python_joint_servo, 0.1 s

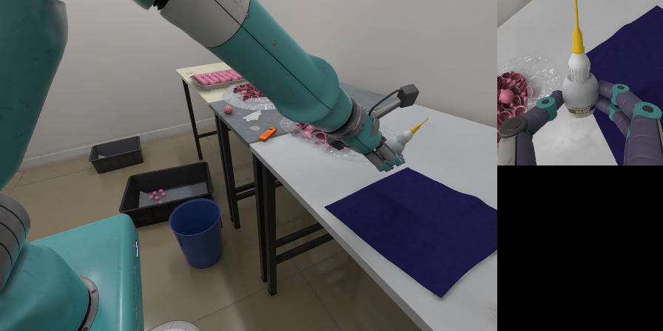R joints 1 31 102 2 -7 119, 637 -7 833, 80 -1 -60, -29 -88 -37, 29, tips 0 -22 122, 10 21 123, -10 21 123. Torso joints 373. Camera 278 -259 1059, 30 78 -54, 91 -40 -7
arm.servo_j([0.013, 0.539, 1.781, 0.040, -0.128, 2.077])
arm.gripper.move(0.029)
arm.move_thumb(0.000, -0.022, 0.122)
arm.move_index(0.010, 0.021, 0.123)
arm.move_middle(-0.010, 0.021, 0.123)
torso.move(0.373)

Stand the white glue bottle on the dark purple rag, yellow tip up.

arm.servo_j([0.058, 0.563, 1.852, 0.133, -0.361, 1.942])
arm.gripper.move(0.014)
arm.move_thumb(0.000, -0.011, 0.119)
arm.move_index(0.010, 0.013, 0.120)
arm.move_middle(-0.010, 0.012, 0.121)
